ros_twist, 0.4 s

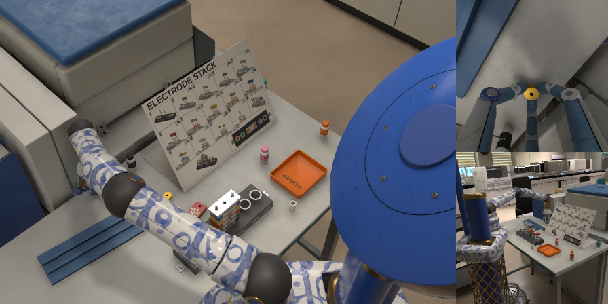R 479 -453 868, 0 0 -100, 66 -75 0, 21, tips 0 -19 146, 15 9 146, -16 9 146. Base. Camera 173 466 2111, -5 -64 -77, -100 8 0

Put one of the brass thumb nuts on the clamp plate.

twist: {linear: {x: -0.033, y: 0.017, z: 0.061}, angular: {x: 0.00, y: 0.00, z: 0.11}}
gripper: {position: 0.006}
thumb: {thumb_x: 0.000, thumb_y: 0.000, thumb_z: 0.000}
index: {index_x: 0.000, index_y: 0.000, index_z: 0.000}
middle: {middle_x: 0.000, middle_y: 0.000, middle_z: 0.000}
cmd_vel: {linear: {x: 0.000, y: 0.000}, angular: {z: 0.000}}
